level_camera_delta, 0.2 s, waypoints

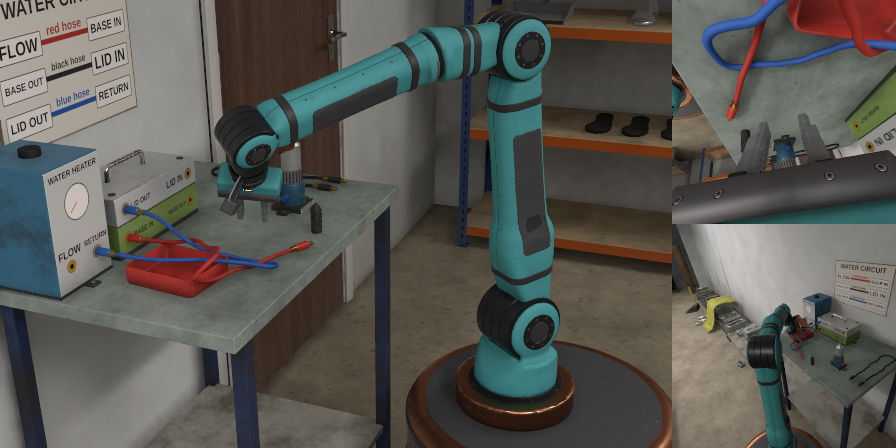R -170 627 1604, -4 83 56, -99 -10 9, 35. Camera 721, -1 38 93, 100 2 0

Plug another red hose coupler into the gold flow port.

R537508511495522495500
